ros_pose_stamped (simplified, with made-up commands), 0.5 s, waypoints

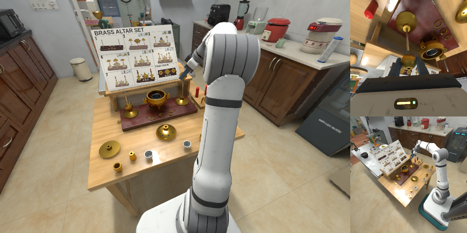R 627 -197 204, 42 39 -82, -68 73 0, 40. Base. Head -23 43. Camera 0 118 550, 67 -29 -68, -39 -92 0
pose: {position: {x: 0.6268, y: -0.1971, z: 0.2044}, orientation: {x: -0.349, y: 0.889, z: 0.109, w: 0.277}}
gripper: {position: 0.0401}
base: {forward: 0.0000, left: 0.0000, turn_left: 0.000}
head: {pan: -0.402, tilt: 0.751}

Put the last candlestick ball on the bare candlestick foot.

pose: {position: {x: 0.6273, y: -0.1969, z: 0.1930}, orientation: {x: -0.349, y: 0.889, z: 0.109, w: 0.277}}
gripper: {position: 0.0006}
